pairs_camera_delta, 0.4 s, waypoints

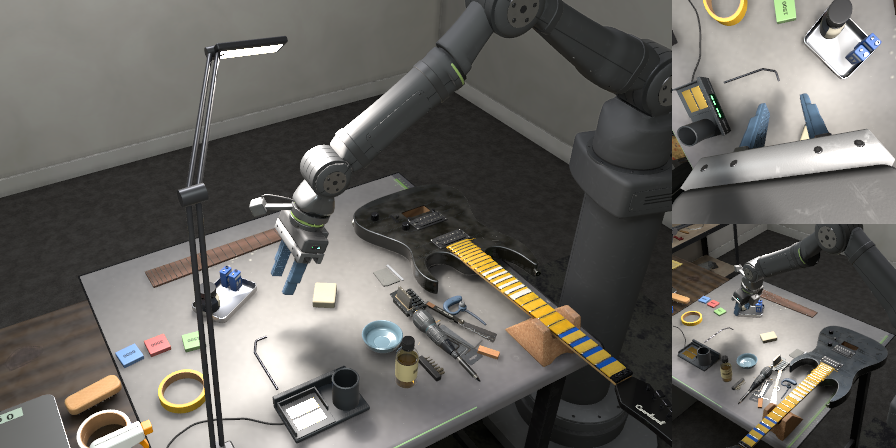R -94 99 1295, -35 84 42, -42 -54 73, 45. Camera 967, -1 -80 -59

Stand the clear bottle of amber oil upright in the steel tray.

position x=+133 y=+29 z=-58 rotation rx=+1.8 ry=-5.2 rz=-8.8
